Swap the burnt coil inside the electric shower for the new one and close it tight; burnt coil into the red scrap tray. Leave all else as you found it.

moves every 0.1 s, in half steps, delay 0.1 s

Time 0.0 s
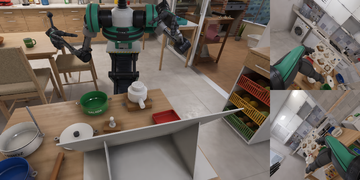C536 R414555450596503471471494404096t515488623i521606624m504606625r487607622l472604602e398619541 L533535438442528423419492558096t515512623i521394624m504394625r487393622l472396602e587587514

hold
B502501500
B507502502
B515504504
B522505505
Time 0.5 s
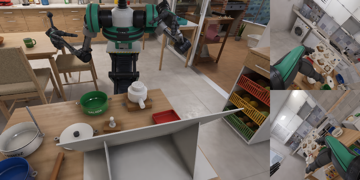C536 R415555449596503472472494404096t515488623i521606624m504606625r487607622l472604602e399619540 L534535437442528423419493558096t515512623i521394624m504394625r487393622l472396602e588587513

B528507506
B533509507
B538510508
L502500499 B540510509
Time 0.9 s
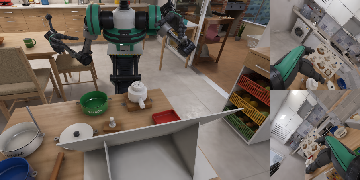C536 R421555434596503473474494404096t515488623i521606624m504606625r487607622l472604602e403619527 L540535425444528422418493557096t515512623i521394624m504394625r487393622l472396602e592587504

B542511510
B542511509
B540510509
B536510508
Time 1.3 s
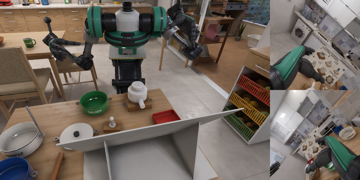C536 R430556415597503476476494403096t515488623i521606624m504606625r487607622l472604602e409619507 L549535409446528421416492554096t515512623i521394624m504394625r487393622l472396602e599587489

B533509507
B527507506
B521505505
B514503503
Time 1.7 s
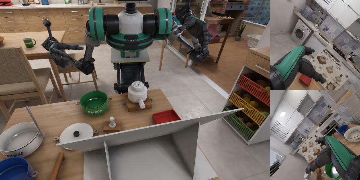C536 R437556401598503478478494403096t515488623i521606624m504606625r487607622l472604602e414619492 L556536397448528420415492553096t515512623i521394624m504394625r487393622l472396602e604587478

hold
hold
hold
hold
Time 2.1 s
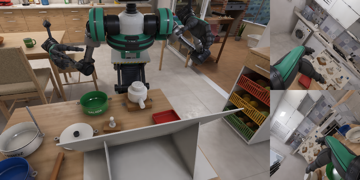C536 R438555399598503478479494402096t515488623i521606624m504606625r487607622l472604602e416619488 L557535396448528419415493552096t515512623i521394624m504394625r487393622l472396602e606587475

R501500497
hold
hold
hold
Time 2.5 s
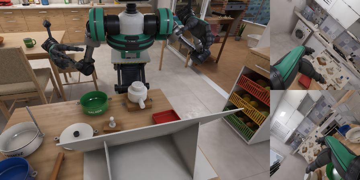C536 R438555398598503478479494402096t515488623i521606624m504606625r487607622l472604602e415619488 L557535395448528419415492552096t515512623i521394624m504394625r487393622l472396602e606587475

hold
hold
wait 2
Ri501500500r500494501l500499500
Ri502500500m501500500r500467498l502482507
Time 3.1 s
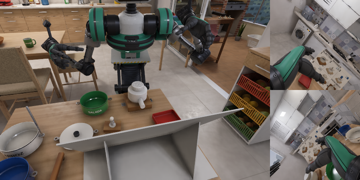C536 R438555399598503478479494403096t515488623i521606624m504606625r487607622l472604602e415619488 L557535396448528419415492552096t515512623i521394624m504394625r487393622l472396602e606587475

Rm502500500r502438474l505451500
Rm502500500r502445453l507438474
Ri501500500r503469452l505456455
Rr501493472l503484459
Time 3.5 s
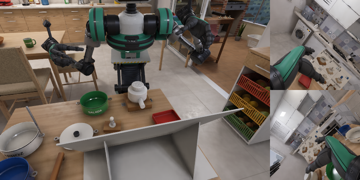C536 R438555399598503478479494403096t515488623i523606624m506606625r490542587l478544591e415619488 L557535396448528419415492552096t515512623i521394624m504394625r487393622l472396602e606587475

Rr500499491l500499480
Rr500500498
Rr500500498l501500498
Rl501501499 Li501500500r500507501l500501500
Rr500500498 Li502500500m501500500r500533498l502518507
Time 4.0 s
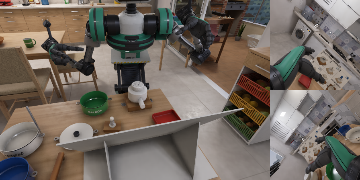C536 R438555399598503478479494403096t515488623i524605624m506606625r490539570l478538561e415619488 L557535396448528419415492552096t515512623i521394624m504394625r487393622l472396602e606587475

Rr500500498 Lm502500500r502561474l505549500
Lr502555453l507562474
Li501500500r504531452l505544455
Rr500501499 Lr502507473l503515461
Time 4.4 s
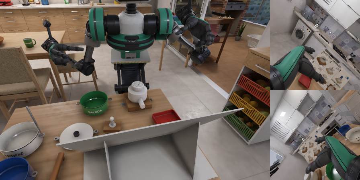C536 R438555399598503478479494403096t515488623i524605624m506606625r490539567l479539560e415619488 L557535396448528419415492552096t515512623i523394624m506394625r489453597l475446602e606587475

Ll501500480
Lr500500495
R500498500 Lr500499496l501500496
R504494499501498496500 Ll500500498
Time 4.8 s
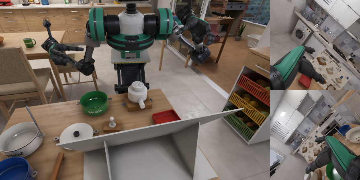C536 R438555399598503478479494403096t515488623i524605624m506606625r490540566l479539560e415619488 L557535396448528419415492552096t515512623i524395624m506394625r490460570l479461561e606587475

R511484496500494487500
R521474493501490479500e500498487
R528462489503486470500e495496485
R534452487506482460500e497496478
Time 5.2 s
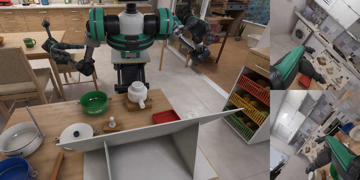C536 R440552398598495483482496402096t515488623i524605624m506606625r490540566l479539560e416619486 L557535396448528419415492552096t515512623i524395624m506394625r490459567l479461560e606587475

R539442485509476451500e501496470
R543436482515470443500e501494464
R544430479521464436500e502492460
R543428478528458430500e503490457
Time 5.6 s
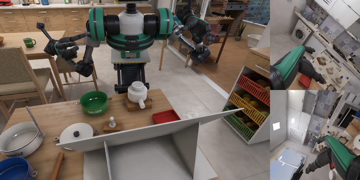C536 R449539396593462498501506400096t515488623i524605624m506606625r490540566l479539560e415618480 L557535396448528419415493552096t515512623i524395624m506394625r490459567l479461560e606587475

R543430471535452428500e502486455
R545436462545446424500e501484451
R547446451555440423500e500480449
R553462437564434425500e500478448
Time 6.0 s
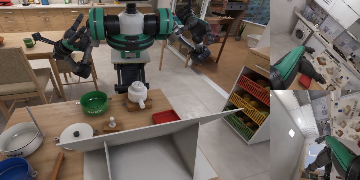C536 R457522390559420510543520412096t515488623i524605624m506606625r490540566l479539560e416615470 L557535396448528419415493552096t515512623i524395624m506394625r490459567l479461560e606587475

R564480426573432428500e498472448
R582504423580432436500e496468449
R601524429581434446500e490464451
R610538443581438457500e484460451
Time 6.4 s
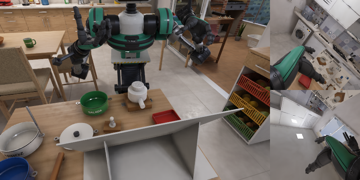C536 R469516374512403479588520458096t515488623i524605624m506606625r490540566l479539560e417610458 L557535396448528419415492552096t515512623i524395624m506394625r490459567l479461560e606587475

R606540463577442465500
R592534485573446466500
R573528499571452466500
R556526509571458466500e452436469
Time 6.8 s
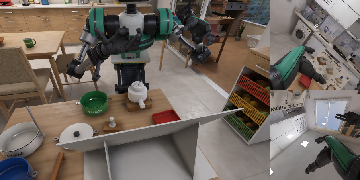C536 R491524364506426433600502507096t515488623i524605624m506606625r490540566l479539560e414601449 L557535395448528419415492552096t515512623i524395624m506394625r490459567l479461560e606587475

R540528514570464464500e448432475
R526534515572470464500e450434483
R514544512572476464500e452436488
R503552510572484462500e456438493
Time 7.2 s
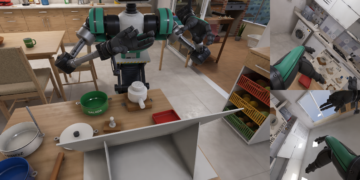C536 R501532365515466407591467526096t515488623i524605624m506606625r490540566l479539560e405589444 L557535396448528419415492552096t515512623i524395624m506394625r490459567l479461560e606587475

R492556507569490461500e458442499
R483556506565496462500e461444504
R472558505564504463500e465448507
R463556504559510462500e468452511
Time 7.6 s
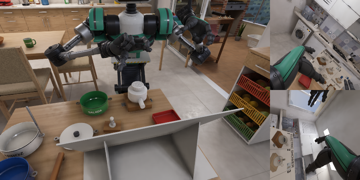C536 R500545366520511403575434508096t515488623i524605624m506606625r490540566l479539560e396577443 L557535396448528419415492552096t515512623i524395624m506394625r490459567l479461560e606587475

R459554503553512462500e468458512
R456548502547516464500e473462513
R454544502543518465500e475466514
R455538504538518467500e480470515
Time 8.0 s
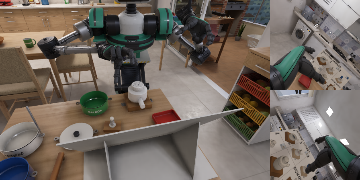C536 R492558367521543412553420473096t515488623i524605624m506606625r490540566l479539560e389568446 L557535396448528419415492552096t515512623i524395624m506394625r490459567l479461560e606588475

R458534505531520471500e482476514
R461528504526518477500e485480513
R465522503521516481500e487482513
R472518503516514484500e490488509
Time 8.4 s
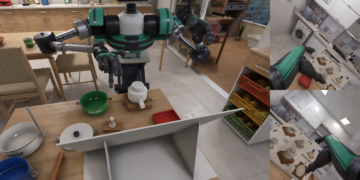C536 R482566368521559422530420448096t515488623i524605624m506606625r490540566l479539560e385562449 L557535396448528419415492552096t515512623i524395624m506394625r490459567l479461560e606587475

R480512502511510488500e494490506
R488508502506506492500
R494504502503504497500
R498500501
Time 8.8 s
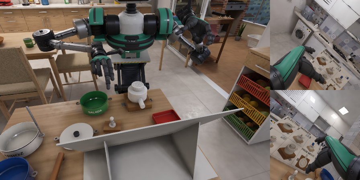C536 R478570368522563426518423439096t515488623i524605624m506606625r490540566l479539560e383560451 L557535396448528419415492552096t515512623i524395624m506394625r490459567l479461560e606587475

hold
hold
R510500511509514495500i500498501
R523500524518528492500t500507502i500494502m500497501r500500499l500500499
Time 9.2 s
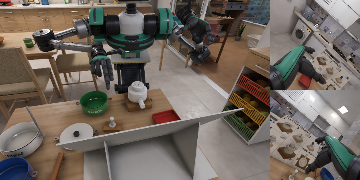C536 R478570368521564426517423438096t515488623i524605624m506606625r490540566l479539560e383560451 L557535396448528419415492552096t515512623i524395624m506394625r490459567l479461560e606587475

R536502534528542489500t500502501i500495501m500498500
R543504541536552486500t500504501i500495500m500496500e601506410
R546504546537558486500t500505500m500496499e620502409
R545504546536556488500i500497500m500494500e626498423
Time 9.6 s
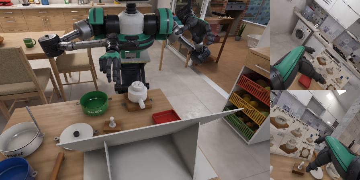C536 R484571376507578438487439422094t515491624i524598626m506603625r490540566l479539559e397562437 L557535396448528419415492552096t515512623i524395624m506394625r490459567l479461560e606587475

R536504539530544490500i500495500m500495500e600466446
R526500529523532493500i500496500m500495500e565398466
R518500522519528494500m500495500e544372481
R514498518519530494500t500501499i500499500m500496500e548384493
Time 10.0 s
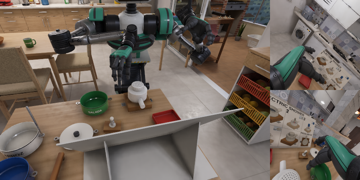C536 R491573384497589454459457419082t515498626i524594625m506596625r490540566l479539559e417553426 L557535396448528419415492552096t515512623i524395624m506394625r490459567l479461560e606587475

R523500524525536492500t500505499i500496500m500495500e563400499
R532502534532548488500t500504500i500495500m500495500e578408502
R537504543537554486500t500505500i500495500m500495500e583424509
R538504545539556483500t500504500i500495500m500495500e577444511
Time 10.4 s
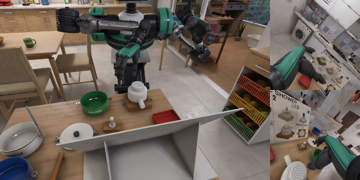C536 R496574391494596474433477429073t515501625i524589625m506590625r490540566l479539559e430531425 L557535396448528419415492552096t515512623i524395624m506394625r490459567l479461560e606587476

R533506538533550485500t500504500i500496500m500495500e562466509
R526504529528540489500t500504500i500497500e544482507
R517502520518524492500t500504500e524494503
R508500510510510497500t500506500i500497500m500497500e509498501
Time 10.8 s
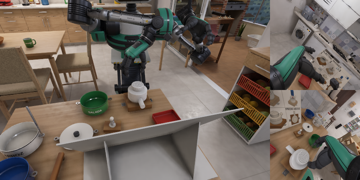C536 R503575399499600498412498453064t515506625i524585625m506585625r490540566l479539559e443522427 L557535396448528419415492552096t515512623i524395624m506394625r490459567l479461560e606587475

Rt499500500i500499500m501500500
Rt500501500
Ri500501500m500501500
R503512497e503498501
R508528493e516494503
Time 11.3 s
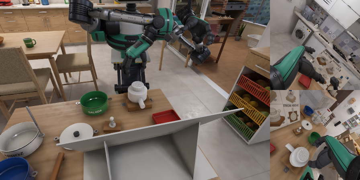C536 R504575400500600500411500455060t515509625i524584625m507584625r490540566l479539559e444522427 L557535396448528419415492552096t515512623i524395624m506394625r490459567l479461560e606587475

R514544491e523492505
R515552489e527496504
R514550491e523508499
R507544496e513514496
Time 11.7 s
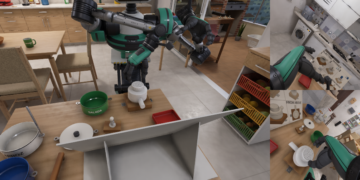C536 R506584398500600500411500455060t515509625i524584625m506584625r490540566l479539559e449521428 L557535396448528419415492552096t515512623i524395624m506394625r490459567l479461560e606587475

R502534499
R500524500
R500514500
hold
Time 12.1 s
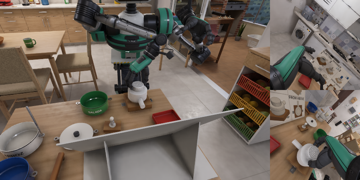C536 R507592397500600500411500455060t515509625i524584625m506584625r490540566l479539559e451524427 L557535396448528419415492552096t515512623i524395624m506394625r490459567l479461560e606587475

hold
Rt500504500i500496500m500496500
Rt500509500i500491500m500490500
Rt500512500i500489500m500488500
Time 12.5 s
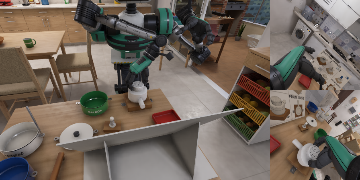C536 R507593397500600500411500455056t515511625i524582625m506582625r490540566l479539559e451524427 L557535396448528419415492552096t515512623i524395624m506394625r490459567l479461560e606587475

Rt500506500i500498500m500498500
Rt501520497i499493499m500493498r500501498l500500498
Rt502534491i498487497m500486495r500500497
Rt503537490i498484497m499483495r500500497l501500497
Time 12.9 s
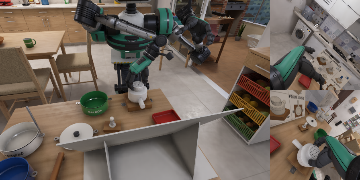C536 R507592397500600500411500455051t515514625i524580626m506581626r490540565l479539558e451524427 L557535396448528419415492552096t515512623i524395624m506394625r490459567l479461560e606587475

Rt503538489i498480496m499479494r500500497
Ri498479496r500500497l501501498
Rr500500497l500501498
Rr500500497l500500498
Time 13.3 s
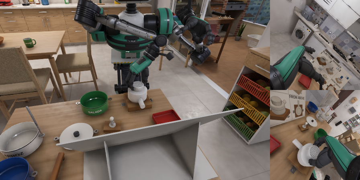C536 R507593397500600500411500455049t515515625i524579625m505580625r490540561l479540555e451524427 L557535396448528419415492552096t515512623i524395624m506394625r490459567l479461560e606587476

R501500502500492500500l500500498
R500500500500468500500r500501497l500501498
R498500501499446498500
R500500500501436497500
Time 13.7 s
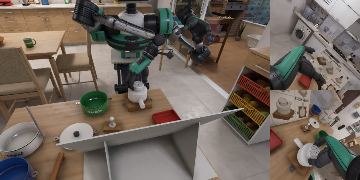C536 R507592397500600500419500442049t520515625i523579625m504579625r490541558l478541553e449523427 L557535396448528419415492552096t515512623i524395624m506394625r490459567l479461560e606587475

R501500497502432499500t494538488m502482494r500501499l500501498e452480507
R503500497500430500500t489538488m502483495
R503500497499438498500
R502500499499462498500t489538488m502483495r499501499
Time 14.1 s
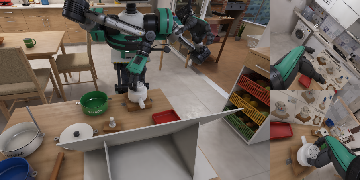C536 R507592397500600500454500411049t520515625i523579625m504578625r490542556l478542551e439520428 L557535396448528419415493552096t515512623i524395624m506394625r490459567l479461560e606587476

hold
Rt499538488i499482496m501480494r500501499
hold
R496500499502486499500t503538489i498482497r500501500
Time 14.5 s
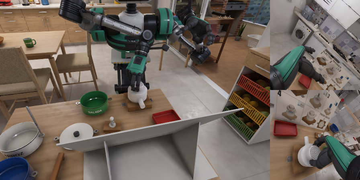C536 R508592397500600499464499407049t511515624i525578625m507580625r490543556l478542550e435520428 L557535396448528419415492552096t515512623i524395624m506394625r490459567l479461560e606587476

R496502499504446499500
R496502501504410499500t504539489i497483497e414508513
R496502501504392499500
R498504501504390499500e404526521
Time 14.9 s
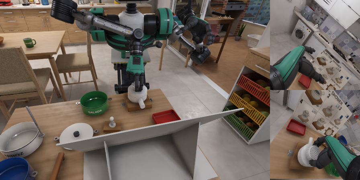C536 R508592397500600500509500400049t512514624i525577625m507580625r490543556l478542550e426521430 L557535396448528419415492552096t515512623i524395624m506394625r490459567l479461560e606587476

R498504501503396497500t504539489m499481495
R497504499503404497500
R497504499506410498500e459532509
R499504498506414498500
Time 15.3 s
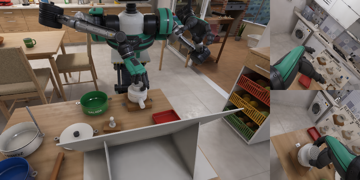C536 R507592397500600499574499433049t514514624i525577625m506579625r490543556l478542550e409527433 L557535396448528419415493552096t515512623i524395624m506394625r490459567l479461560e606587475

R502504499504414499500t504539489e487566487
R502504499504412499500e498592480
R502502499504408499500e520602472
R502502499504400499500
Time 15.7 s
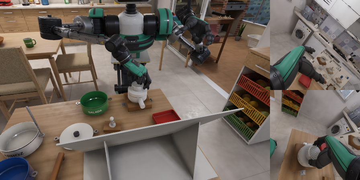C536 R507591397500600499599500489049t516513625i525577625m506579625r490543556l478542550e406540431 L557535396448528419415493552096t515512623i524395624m506394625r490459567l479461560e606588475

R503502501504392499500
R504502499504388499500
R504502499504388499500e603510468
R504500499504388499500e612490474
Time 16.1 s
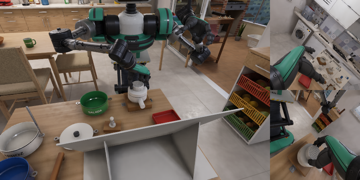C536 R507592397500600499579500562049t518513625i525577625m506578625r490543556l478542550e418552425 L557535396448528419415493552096t515512623i524395624m506394625r490459567l479461560e606587475

R504500499502386499500
R504500499502386499500t499540488i497482496e617488491
R504498501504390499500e608468501
R504498501503422501500
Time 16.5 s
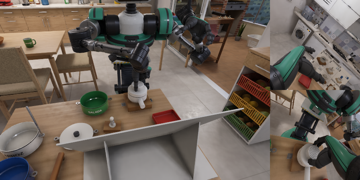C536 R507592397501600499508501600049t518514624i525578625m506579625r490543556l478542550e441550422 L557535396448528419415493552096t515512623i524395624m506394625r490459567l479461560e606587475

R504498501501464502500e539484502
R504498501t498538488i497480496
hold
R500500500500500500500
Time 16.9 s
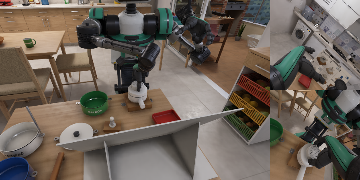C536 R507592397500600499483501599049t518515624i524579625m506579625r490543556l478542550e450546422 L557535396448528419415493552096t515512623i524395624m506394625r490459567l479461560e606587475

Rt497538489
hold
hold
hold
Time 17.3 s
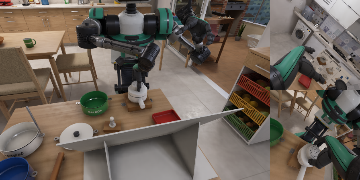C536 R506592397500600499483501599049t516515624i524579625m506580625r490543556l478542550e449546422 L557535396448528419415493552096t515512623i524395624m506394625r490459567l479461560e606587475

R507498502t499520497i499490499m501490498
R509498501503496501500t501500500i500500501m500499500
Rt500499500i500501500m500501500
Rt499499500i499501500m499501500e507492502
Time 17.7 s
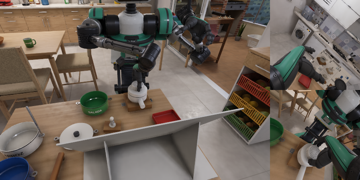C536 R507592397500600500481500598052t518514625i524581626m506581626r490543556l478542550e450546422 L557535396448528419415493552096t515512623i524395624m506394625r490459567l479461560e606587475

R503500501500498500500t499498500i499501500m500501500
R501500502500504500500t499498500i499502500m500502500e498490501
R501500502500542500500t499494499i500504499m500505499r500498504l500498503e466492498
R500500500499584503500t499497500m500503500r500499503l500499503
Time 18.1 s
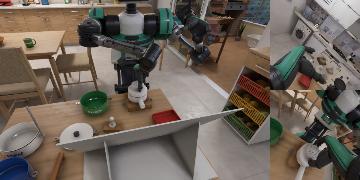C536 R508592397500600500485500599057t517511625i523583626m506583626r490543556l478542550e451544422 L557535396448528419415492552096t515512623i524395624m506394625r490459567l479461560e606587475

R498502501499606503500t499499500i500502500m501500500r500498507l501498506
R496500501500610500500i500498500m500498500r500500504
R496500501500610500500t499502500m500498500r500500504l500500502
R499498503498610501500r500500502l500500502e392488525
